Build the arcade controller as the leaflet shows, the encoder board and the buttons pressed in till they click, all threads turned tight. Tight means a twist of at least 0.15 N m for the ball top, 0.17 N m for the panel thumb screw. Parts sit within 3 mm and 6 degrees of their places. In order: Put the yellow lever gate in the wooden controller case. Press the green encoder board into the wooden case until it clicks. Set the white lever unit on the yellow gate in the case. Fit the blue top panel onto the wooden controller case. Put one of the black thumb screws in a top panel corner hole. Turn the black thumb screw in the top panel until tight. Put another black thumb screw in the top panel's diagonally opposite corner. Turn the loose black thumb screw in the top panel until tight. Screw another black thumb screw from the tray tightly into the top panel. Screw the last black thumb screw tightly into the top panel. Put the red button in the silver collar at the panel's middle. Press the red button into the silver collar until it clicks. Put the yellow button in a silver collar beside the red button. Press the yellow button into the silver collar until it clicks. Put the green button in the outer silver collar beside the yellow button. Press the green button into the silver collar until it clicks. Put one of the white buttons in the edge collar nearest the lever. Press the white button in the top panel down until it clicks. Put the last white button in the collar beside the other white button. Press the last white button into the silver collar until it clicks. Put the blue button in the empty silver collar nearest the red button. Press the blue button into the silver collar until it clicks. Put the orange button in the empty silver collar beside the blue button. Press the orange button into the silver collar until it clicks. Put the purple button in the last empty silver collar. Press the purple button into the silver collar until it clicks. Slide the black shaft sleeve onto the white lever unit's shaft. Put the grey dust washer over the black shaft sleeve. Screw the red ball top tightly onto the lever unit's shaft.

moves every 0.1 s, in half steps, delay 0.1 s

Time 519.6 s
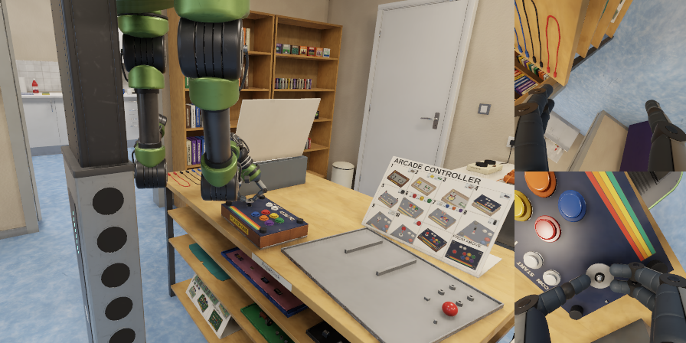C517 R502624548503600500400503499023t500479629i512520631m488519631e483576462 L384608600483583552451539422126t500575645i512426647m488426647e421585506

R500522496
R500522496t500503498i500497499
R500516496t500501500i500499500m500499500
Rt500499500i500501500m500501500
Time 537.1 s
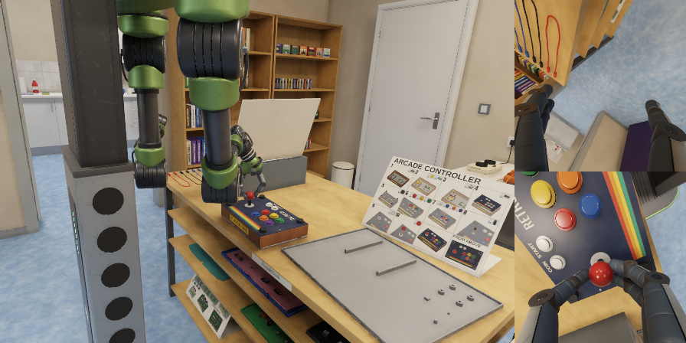C517 R503616548499600500401499489025t500478645i512521646m488521646e484576461 L384608600483583552451539422126t500575645i512426647m488426647e421585506

hold
hold
hold
hold
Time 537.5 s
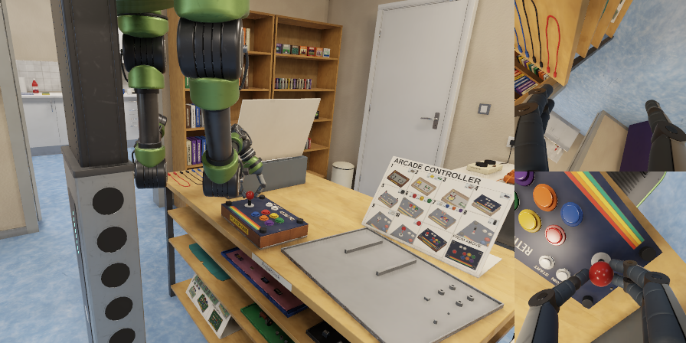C517 R503616548500600500401500514025t500478645i512521646m488521646e484574465 L384608600483583552451539422126t500575645i512426647m488426647e421585506

R501502498500496500500t500505499i500495499m500495499
R499502497500488500500t500501500i500499500m500499500
R499502497500450500500t500499500i500502500m500502500
R499502497500406500500t500497500i500503500m500503500
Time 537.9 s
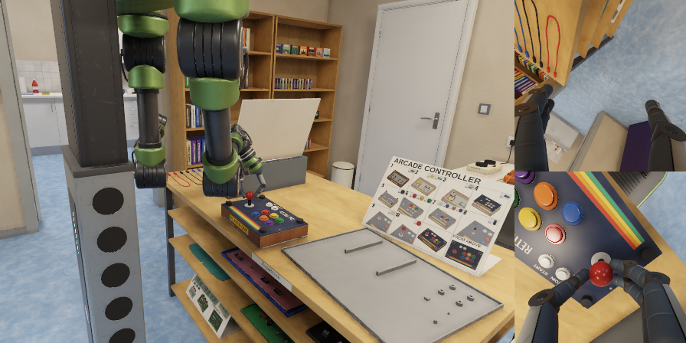C517 R503616548500600500401500511027t500477645i512522646m488522646e484574465 L384608600483583552451539422126t500575645i512426647m488426647e421585506

R499502497500370500500
R501500498502356501500
R500498500503350499500
R500496500503358499500t500503500i500496500m500497500
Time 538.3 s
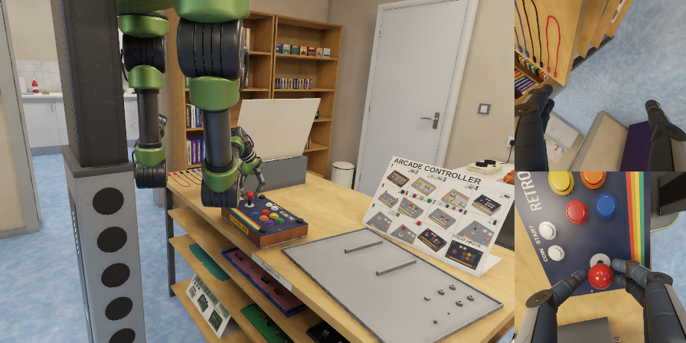C517 R503617548499600498416498446032t500475645i512524646m488524646e485578456 L384608600483583552451539422126t500575645i512426647m488426647e421585506

R499496502506398499500t500502500i500498500m500498500
R500496500506454499500t500509497i500494498m500494498
R499498497503530499500t500515494i500489496m500489496
R500498496500594500500t500516494i500489496m500488496
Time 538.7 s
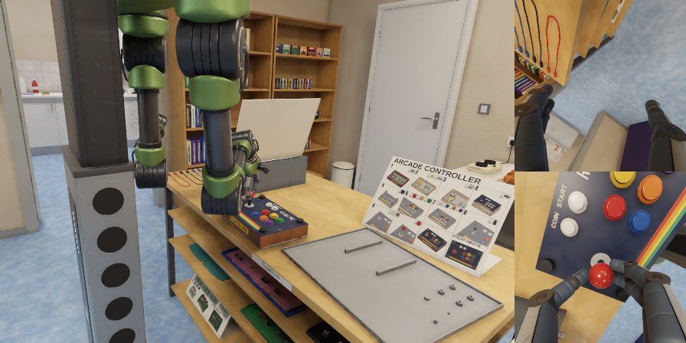C517 R503617549500600499454499411028t500477645i512521646m488522646e486581450 L384608600483583552451539422126t500575645i512426647m488426647e421585506

R499498497500636500500t500515495i500488497m500487496
R499496497501652498500t500516495m500486496
R501496498501658498500t500518493i500487496m500485495
R501496498501652498500t500513496i500490497m500488497
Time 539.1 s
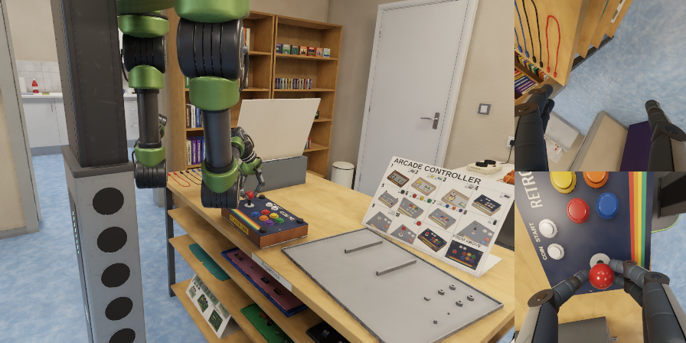C517 R502617548499600499407499462024t500479644i512520646m488521646e485579456 L384608600483583552451539422126t500575645i512426647m488426647e421585506

R501496498499610497500t500504499i500496499m500496499
R501496498499552497500t500499500i500501500m500501500
R499496497499472497500t500498500i500502500m500502500
R499496497500406500500
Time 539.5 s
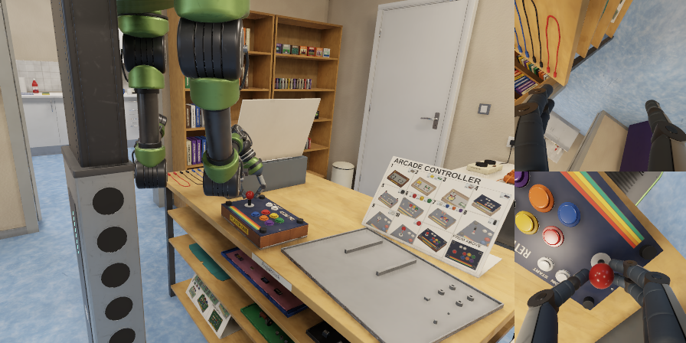C517 R503617548500600500401500517028t500477644i512521646m488523646e484574466 L384608600483583552451539422126t500575645i512426647m488426647e421585506

R499498497500364500500
R501498498500348500500
R501498498501344498500
R500498500503350499500t500498501i500498501m500497501
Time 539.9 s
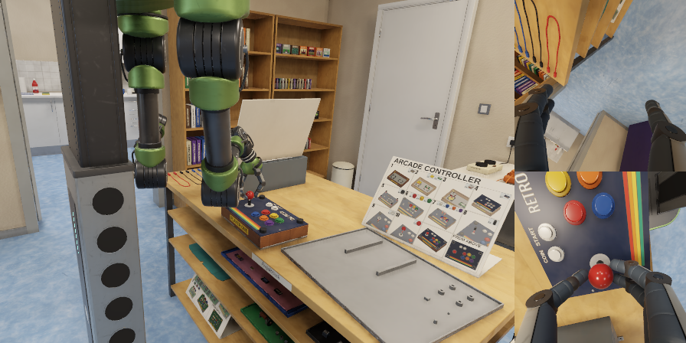C517 R503617548499600498414498449030t500476644i512522646m488524646e485578457 L384608600483583552451539422126t500575645i512426647m488426647e421585506

R500498500506392499500t500502500i500498500m500498500
R500498500506450499500t500511497i500492498m500492498
R499498497503530499500t500519493i500487495m500487495
R500498496500594500500t500519493i500486495m500485495
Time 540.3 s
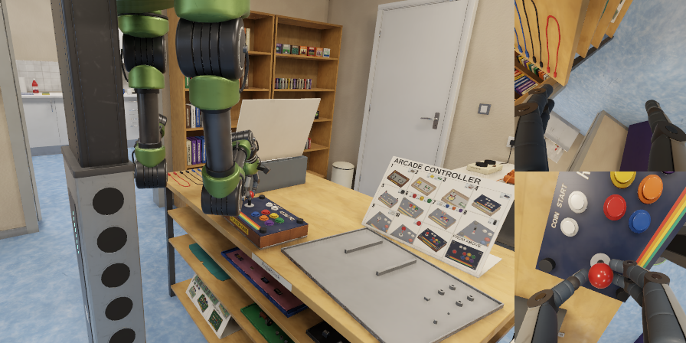C517 R503617549500600500453500411026t500477644i512520646m488522646e486581450 L384608600483583552451539422126t500575645i512426647m488426647e421585506

R500498496500636500500t500518493i500485495m500484495
R499498497501652498500
R501496498501658498500
R501496498499652497500t500513496i500489497m500489497
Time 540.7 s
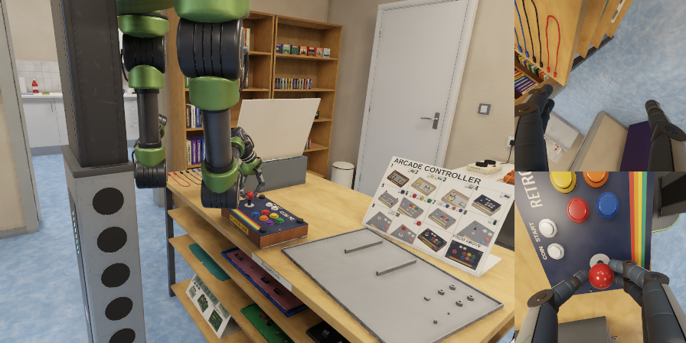C517 R502617548499600500407499462025t500478644i512519646m488521646e485579456 L384608600483583552451539422126t500575645i512426647m488426647e421585506

R502494497499610497500t500505499i500496499m500496499
R502496497499552497500t500499500i500501500m500501500
R499496497498472499500t500498500i500502500m500502500
R499498497500406500500i500502500
